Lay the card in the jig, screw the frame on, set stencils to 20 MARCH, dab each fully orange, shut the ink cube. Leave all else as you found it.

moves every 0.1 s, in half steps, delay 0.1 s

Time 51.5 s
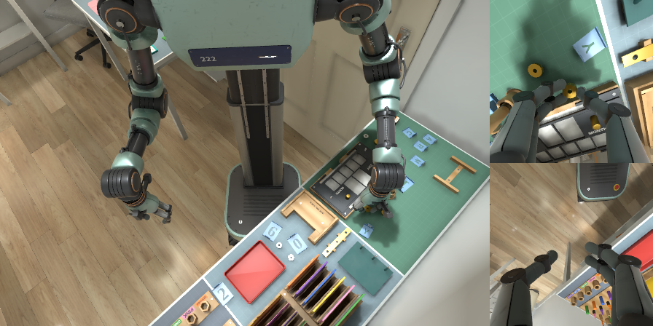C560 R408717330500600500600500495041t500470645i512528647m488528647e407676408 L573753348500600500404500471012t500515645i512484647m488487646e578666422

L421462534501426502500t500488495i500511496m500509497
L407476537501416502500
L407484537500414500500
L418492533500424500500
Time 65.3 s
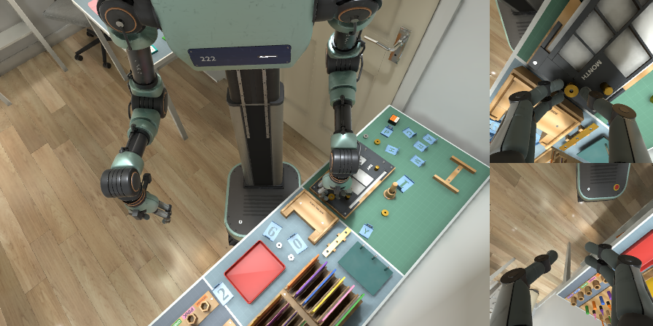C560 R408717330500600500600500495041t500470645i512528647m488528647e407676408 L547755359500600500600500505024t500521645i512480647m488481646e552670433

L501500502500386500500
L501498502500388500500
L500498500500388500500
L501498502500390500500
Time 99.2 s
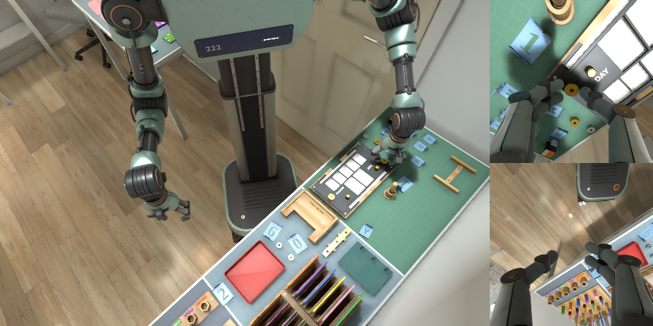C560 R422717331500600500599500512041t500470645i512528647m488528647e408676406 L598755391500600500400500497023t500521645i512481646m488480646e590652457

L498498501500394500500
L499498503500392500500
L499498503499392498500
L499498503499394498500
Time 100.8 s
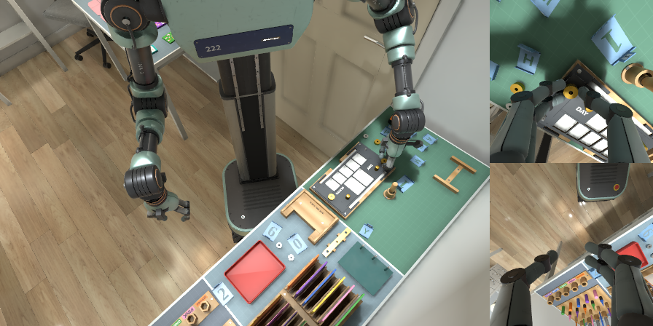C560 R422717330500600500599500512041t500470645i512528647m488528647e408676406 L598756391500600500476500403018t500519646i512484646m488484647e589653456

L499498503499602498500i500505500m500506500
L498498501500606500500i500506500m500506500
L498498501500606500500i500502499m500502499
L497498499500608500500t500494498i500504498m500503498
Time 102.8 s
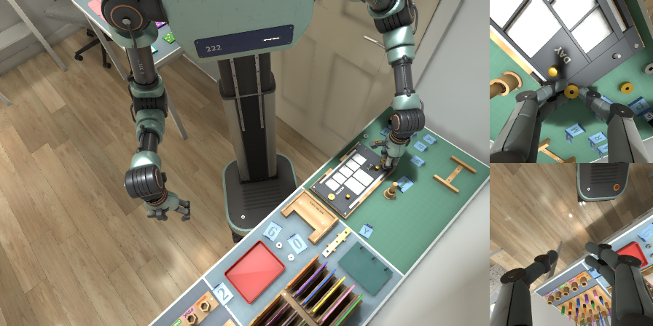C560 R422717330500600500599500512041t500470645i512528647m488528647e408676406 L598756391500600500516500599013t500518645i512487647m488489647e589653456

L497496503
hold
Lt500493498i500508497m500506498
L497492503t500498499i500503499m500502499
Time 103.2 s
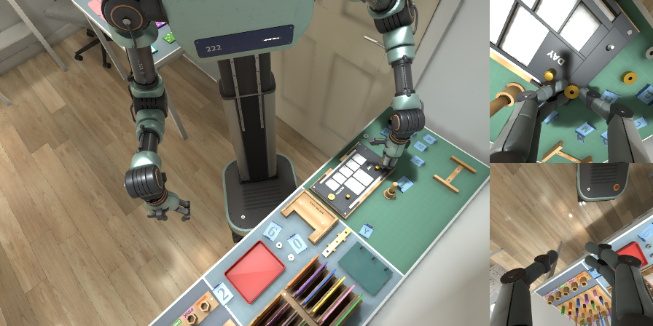C560 R422717330500600500599500512041t500470645i512528647m488528647e408676406 L598756391500600500520500598013t500518645i512487647m488489647e589653456

L497486503500492500500t500501500i500499500m500499500
L497488503500456500500t500502500i500498500m500498500
L498492505500416500500t500503500i500497500m500497500
L499496504500398500500t500504500i500495500m500497500
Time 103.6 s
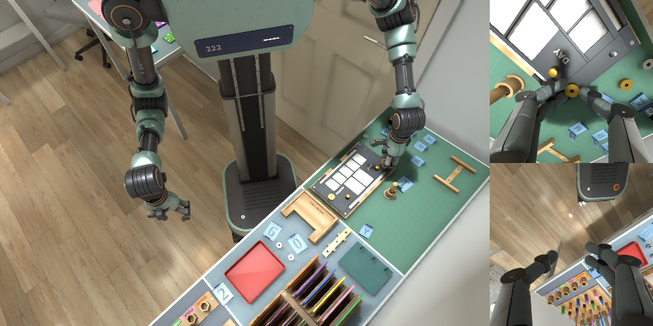C560 R422717330500600500599500512041t500470645i512528647m488528647e408676406 L598755391500600500488500599018t500521646i512485647m488486647e590652457

L501498502500394500500t500502500m500497500
L501500502500394500500t500499500
L498500501500396500500i500496500m500495500
L498498501500394500500i500498499m500496499
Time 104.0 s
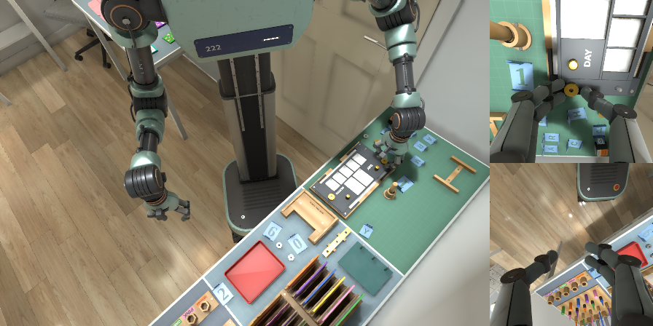C560 R422717330500600500599500512041t500470645i512528647m488528647e408676406 L598755391500600500421500562023t500522646i512481647m488483647e590652457

L499498503500394500500
L499498503500394500500
L499498503500396500500
L498498501500394500500
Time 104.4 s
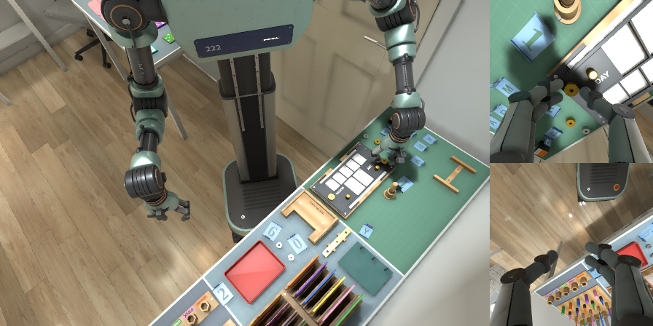C560 R422717331500600500599500512041t500470645i512528647m488528647e408676406 L598755391500600500401500488024t500521645i512480646m488480646e590652457

L500498500500394500500
L500498500500394500500
L499498503500392500500
L499498503500394500500
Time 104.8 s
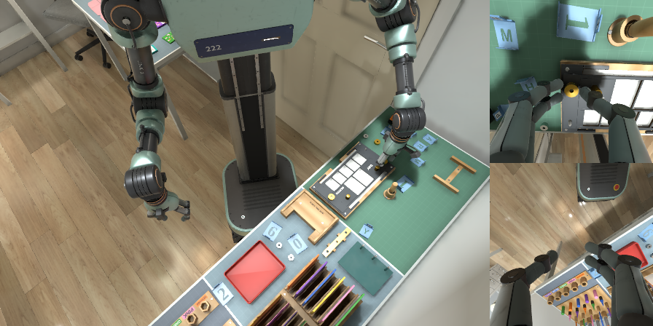C560 R422717330500600500599500512041t500470645i512528647m488528647e408676406 L598755391500600500439500421024t500521645i512480646m488480646e590652457

L499498503500400500500
L498498501499436498500
hold
L499498503500496500500
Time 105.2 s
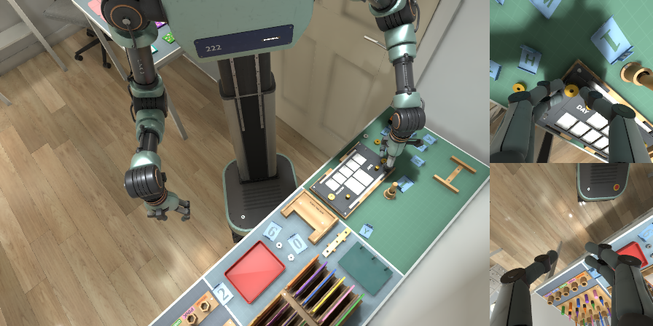C560 R422717331500600500599500512041t500470645i512528647m488528647e408676406 L598755391501600500482500402024t500521645i512480646m488480646e590652457

hold
hold
L498504501t500496500i500504500m500504500
L498508501t500495500
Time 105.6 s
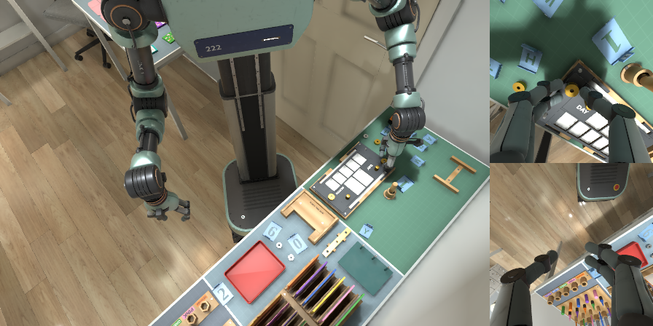C560 R422717330500600500599500512041t500470645i512528647m488528647e408676406 L598755391500600500482500402023t500521645i512480646m488480646e589652457

L498506501t500495500i500504500m500504500
L499502503500508500500t500501500i500505500m500505500
L499500503500544500500
L499500503500582500500i500505500m500505500
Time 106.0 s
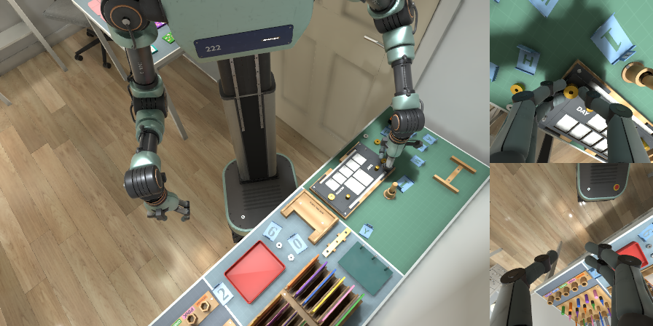C560 R422717330500600500599500512041t500470645i512528647m488528647e408676406 L598756391500600500469500405017t500520646i512485647m488485646e589653456

L498498501500602500500i500501500m500505500
L498498501500606500500t500498500m500499500
L498498501498606501500t500494498i500503499m500501499
L499498498498604501500t500490497i500507497m500504498
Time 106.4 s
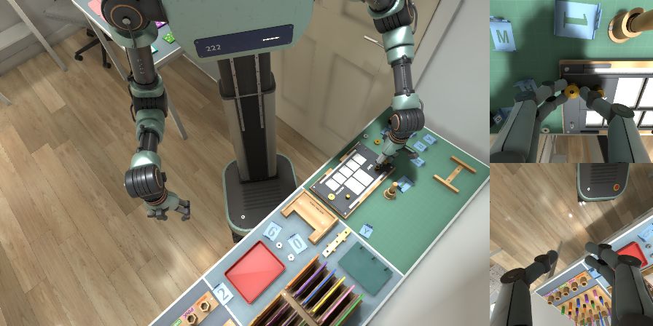C560 R422717331500600500599500512041t500470645i512528647m488528647e408676406 L598756391500600500412500453016t500519646i512485647m488487647e589653457

L500498500500606500500t500490496i500509496m500506497
L498498501499604498500i500510496m500507497
L498498501499608498500t500494498i500507498m500505499
L498496501500608500500m500504499
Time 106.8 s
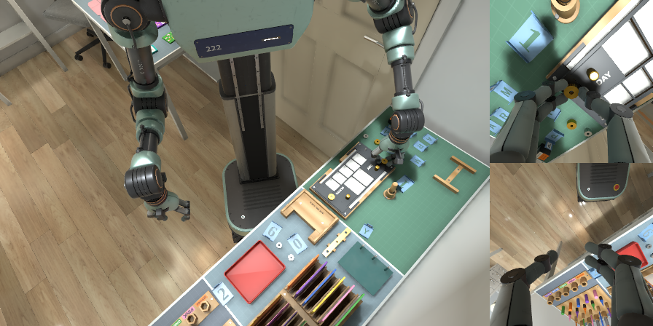C560 R422717331500600500599500512041t500470645i512528647m488528647e408676406 L598756391500600500405500530014t500518645i512486646m488488646e588653457

L498496501500606500500
L498498501500604500500t500493497i500508497m500506498
L498498501500606500500t500494498i500507497m500505498
L498498501500606500500
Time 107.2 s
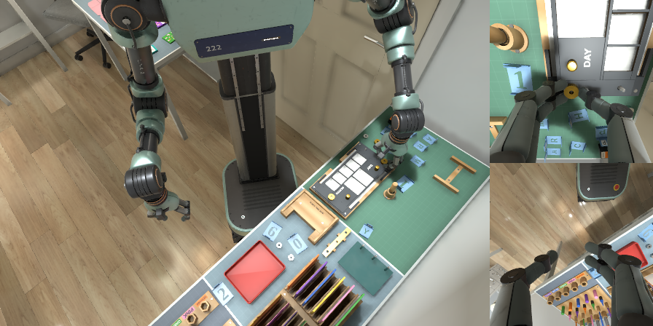C560 R422717330500600500599500512041t500470645i512528647m488528647e408676406 L598756391500600500455500589014t500518645i512486647m488488646e589653456

L498498501500604500500t500493498
L497496503500596500500
L497496503500562500500
L497498503500522500500t500492497i500507497m500505498
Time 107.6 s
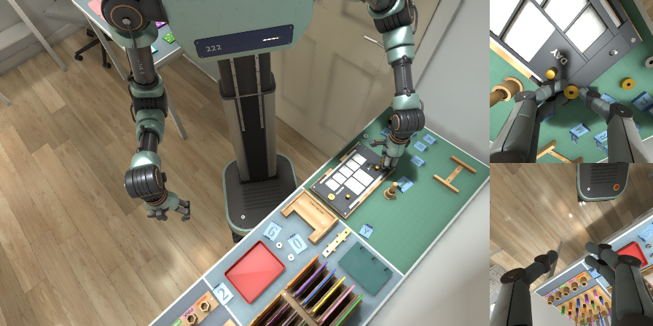C560 R422717330500600500599500512041t500470645i512528647m488528647e408676406 L598756391500600500518500598014t500518645i512486646m488488646e589653456

Lt500491497i500508497m500506498
Lt500490496i500509497m500507497
L499496503t500493498i500507498m500506498
L499492503t500498499i500502499m500502499
L497488503500492500500t500501500i500499500m500499500
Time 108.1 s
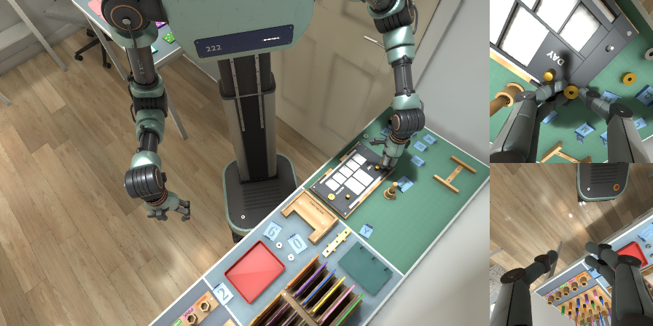C560 R422717330500600500599500512041t500470645i512528647m488528647e408676406 L598756391500600500520500598014t500518646i512486647m488487646e589653456

L497488503500456500500t500502500i500498500m500498500
L499492503500418500500t500503500i500497500m500497500
L499496503500400500500t500503500i500496500
L499498503500394500500t500501500m500498500
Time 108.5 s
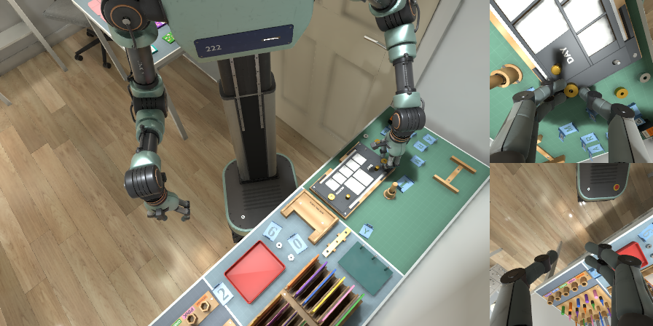C560 R422717331500600500599500512041t500470645i512528647m488528647e408676406 L598755391500600500469500595020t500521646i512483647m488484647e590652457

L500498500500394500500i500497500m500496500
L500500500500394500500
L500500500500394500500
L499498503500392500500i500499500
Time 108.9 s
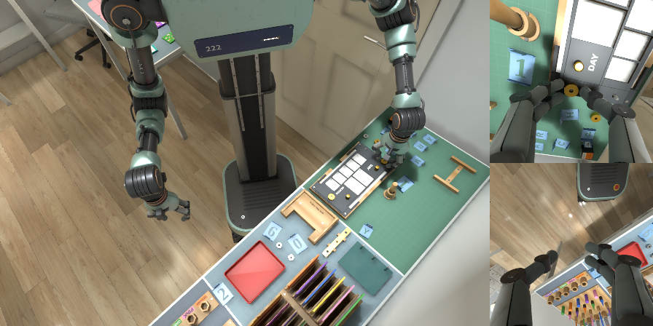C560 R422717330500600500599500512041t500470645i512528647m488528647e408676406 L598755391500600500411500545023t500521646i512481647m488481647e590652457

L499498503500394500500m500499500
L499498503500394500500
L498498501500394500500
L498498501500392500500
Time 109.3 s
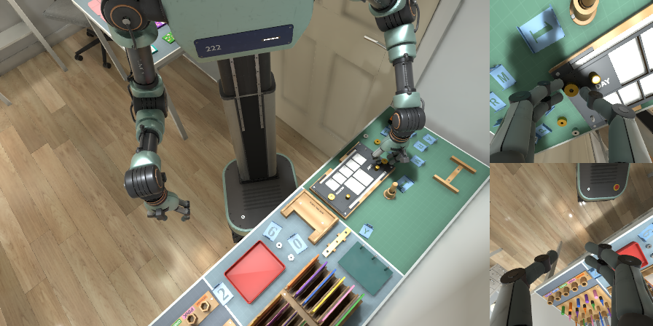C560 R422717331500600500599500512041t500470645i512528647m488528647e408676406 L598755391500600500405500469024t500521646i512480647m488480647e590652457

L498498501500392500500
L499498503500396500500
L499498503500396500500
L499498503500402500500
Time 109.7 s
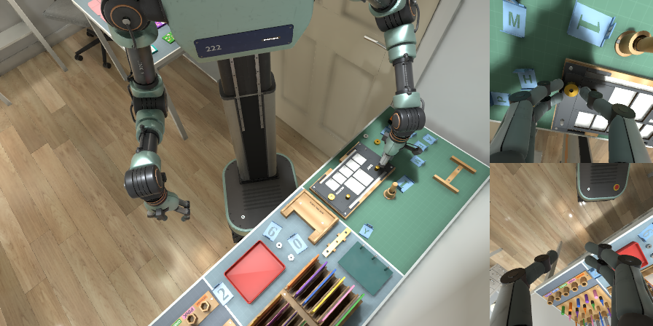C560 R422717330500600500599500512041t500470645i512528647m488528647e408676406 L598755391500600500456500410024t500521646i512480647m488480647e590652457

L500498500500436500500
hold
hold
L499498503
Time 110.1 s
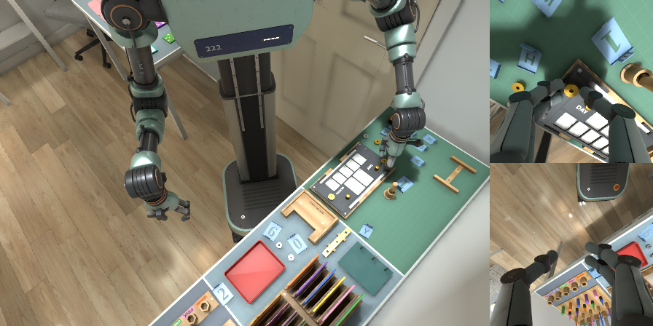C560 R422717330500600500599500512041t500470645i512528647m488528647e408676406 L598755391500600500482500402024t500521646i512480647m488480647e590652457

Lt500496500i500505500m500504500
L499504503t500495500m500505500
L496508501t500495500i500505500m500505500
L497506503t500500499i500506500m500505500
L499502503500506500500t500501500i500506500m500505500
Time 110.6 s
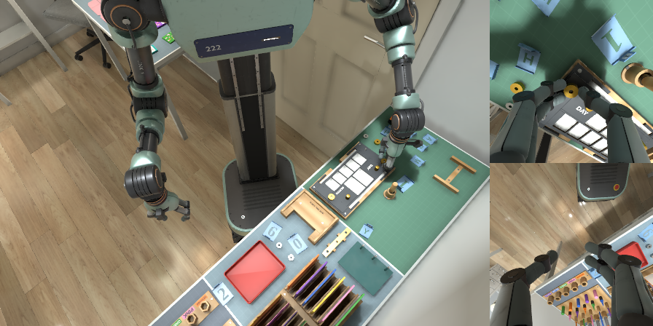C560 R422717330500600500599500512041t500470645i512528647m488528647e408676406 L598756391500600500482500402016t500519646i512485647m488485647e589653456

L499500503500542500500i500500499m500505500
L498500501500584500500i500499499m500506500
L498498501499602498500t500496498i500504498m500501499
L500498500499606498500t500491497i500509498m500502498
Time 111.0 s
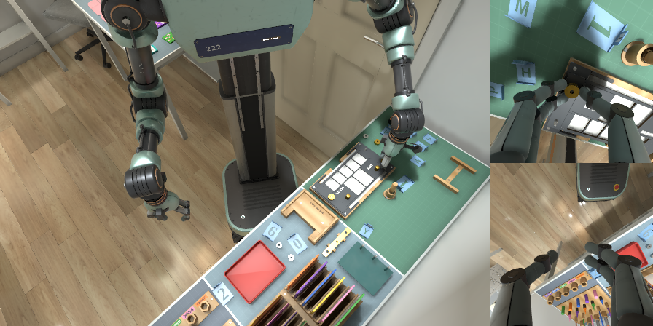C560 R422717331500600500599500512041t500470645i512528647m488528647e408676406 L598756392500600500436500423015t500520646i512485647m488489647e588653457

L500498500500604500500t500488495i500512496m500504497
L500498500500608500500t500492498i500508498m500503499
L500498500500606500500m500503499
L498498501500608500500t500493498
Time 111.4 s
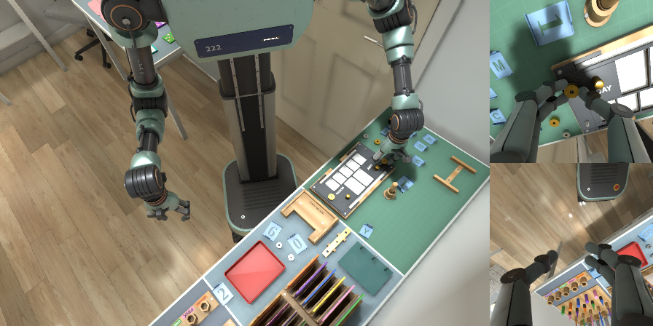C560 R422717331500600500599500512041t500470645i512528647m488528647e408676406 L598756392500600500401500490013t500518645i512487647m488489646e588653457

L497498499500608500500
L497498499500604500500
L498498501500606500500t500493497i500509496
L496498501500606500500t500492496i500510496m500505498
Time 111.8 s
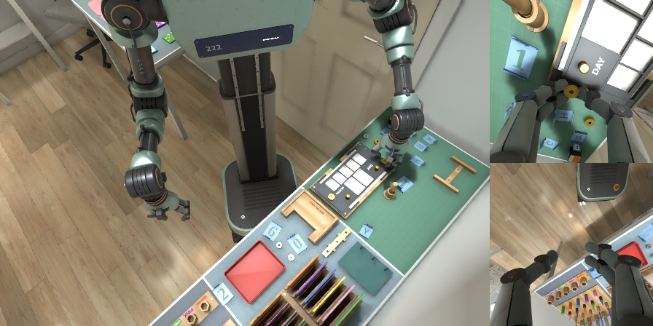C560 R422717331500600500599500512041t500470645i512528647m488528647e408676406 L598756391501600500423501564013t500518645i512486647m488489646e588653457

L496498501500608500500t500491496i500511496m500506498
L496498501500606500500t500490496
L496496501500608500500
L496496501502598499500
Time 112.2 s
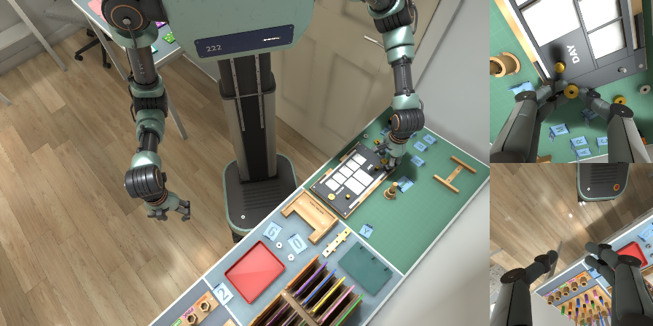C560 R422717330500600500599500512041t500470645i512528647m488528647e408676406 L598756391500600499492501600012t500518645i512487647m488489646e589653457

L494498502502560499500
L495498504501524502500
hold
hold
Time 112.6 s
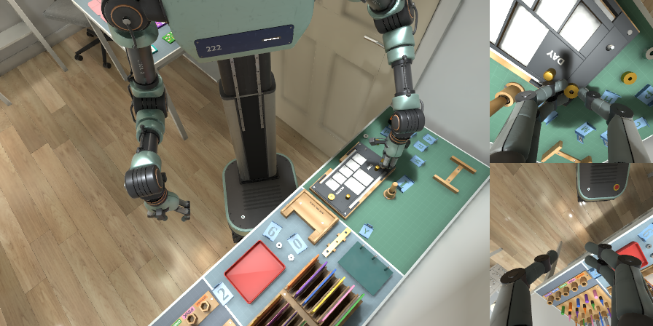C560 R422717330500600500599500512041t500470645i512528647m488528647e408676406 L598756391500600500520500598012t500518645i512487647m488489646e589653456

L495492504t500493497i500508497m500504498
L495486504500492500500t500498499i500503499m500501499
L495488504500454500500t500501500i500499500m500499500
L497490503500416500500t500502500i500498500m500498500
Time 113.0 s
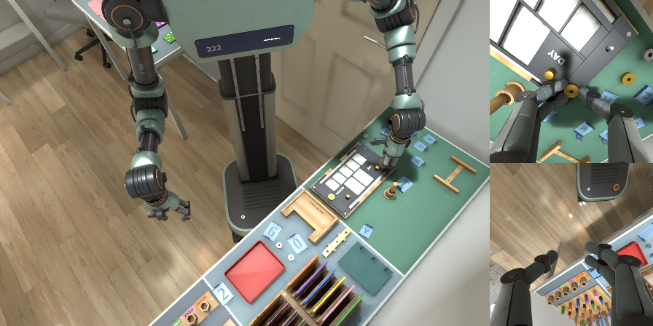C560 R422717330500600500599500512041t500470645i512528647m488528647e408676406 L598755391500600500507500600015t500519645i512486647m488487647e589652457

L497494503502396499500t500503500i500496500m500498500
L499498503502392499500t500504500i500496500m500498500
L499500503500392500500t500501500
L501500502500394500500t500498500m500499499
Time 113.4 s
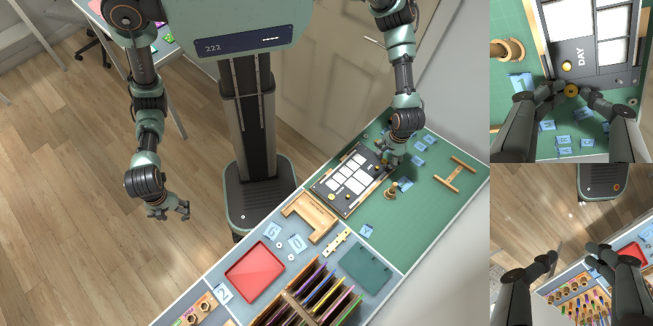C560 R422717330500600500599500512041t500470645i512528647m488528647e407676406 L598755391500600500434500575021t500522645i512482647m488484647e590652457

L501498502500396500500
L499498503500394500500i500499500m500499500
L499498503499396498500t500501500i500498499m500496500
L498498501499392498500
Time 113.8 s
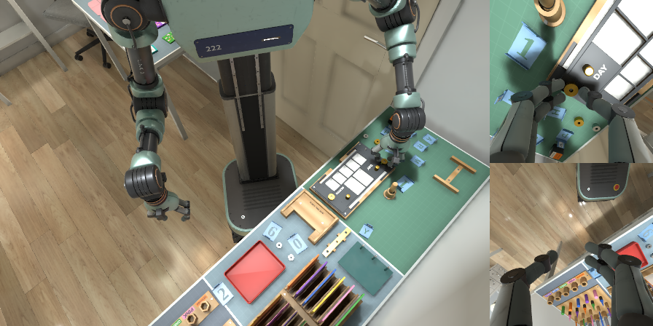C560 R422717331500600500599500512041t500470645i512528647m488528647e408676406 L598755391500600500400500507020t500520645i512481647m488483646e590652457

L498498501500394500500
L498498501500394500500i500499500
L499498503500394500500
L499498503498394501500
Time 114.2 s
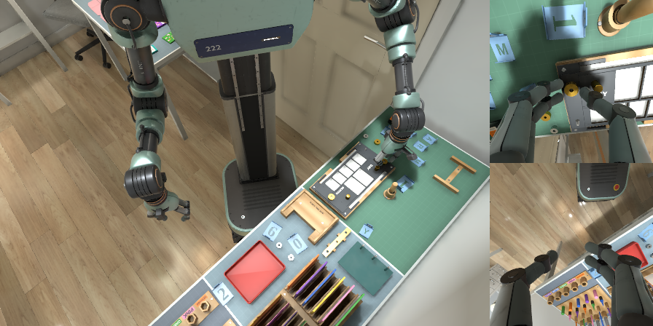C560 R422717330500600500599500512041t500470645i512528647m488528647e408676406 L598755391500600500424500435023t500521645i512480646m488480646e589652457

L499498503500392500500
L498498501500402500500
L500498500500438500500
L501498502500476500500
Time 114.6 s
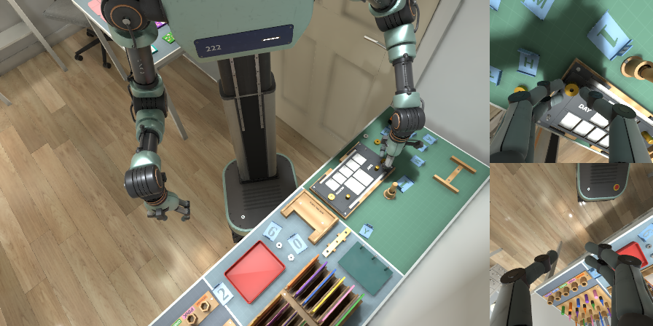C560 R422717331500600500599500512041t500470645i512528647m488528647e408676406 L598755391500600500481500402023t500521645i512480646m488480646e590652457

hold
hold
L498504501t500497500i500503500m500503500
L496508501t500496500i500504500m500504500
